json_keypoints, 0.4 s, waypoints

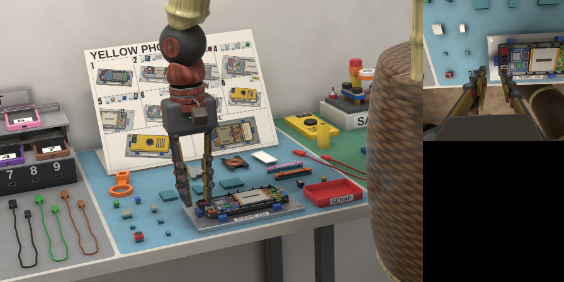R 447 285 871, -2 0 -100, -20 -98 0, 29. Base. Camera -623 825 1386, 83 -45 -33, -50 -87 -7
{"arm": {"points": [450.0, 284.8, 991.1, 452.3, 309.0, 871.1, 442.5, 261.0, 871.2]}, "base": [0.0, 0.0, 0.000]}

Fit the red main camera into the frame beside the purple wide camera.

{"arm": {"points": [456.0, 402.0, 981.8, 460.8, 425.7, 861.8, 451.0, 377.7, 861.9]}, "base": [0.1, 0.0, 0.000]}
